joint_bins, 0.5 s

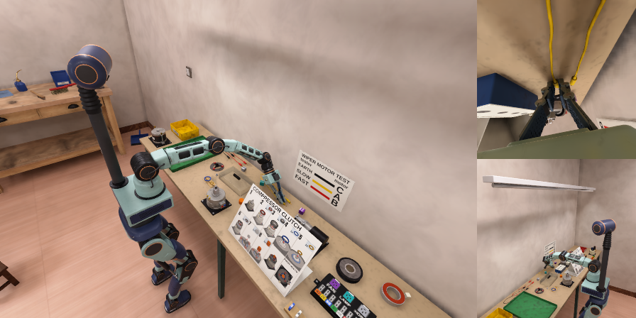R joints 5 83 -19 41 -32 56 -77, 688 -329 23, -1 -71 -71, 100 -1 0, 11. Torso joints 394. Base. Camera -170 -908 1048, 52 62 -59, 78 -62 5

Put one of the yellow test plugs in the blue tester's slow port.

130 97 130 144 139 135 143 0 128 128 128 128
